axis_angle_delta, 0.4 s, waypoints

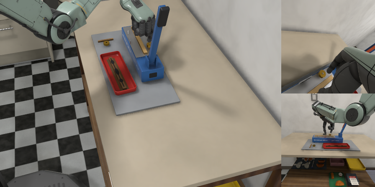R 606 266 122, 1 -2 -100, 47 -88 2, 30, tips 20 21 149, 20 88 150, 8 52 89, -13 48 80. Camera 263 -754 838, 22 69 -69, 95 -31 -1

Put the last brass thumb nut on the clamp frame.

position: -4.6 5.0 0.0; rotation: 0.02 0.01 1.00 23.8; gripper: 2.7; thumb: 0.0 0.3 0.0; index: -0.1 0.1 0.0; middle: 0.0 0.0 0.0; ring: 0.0 0.0 -0.1
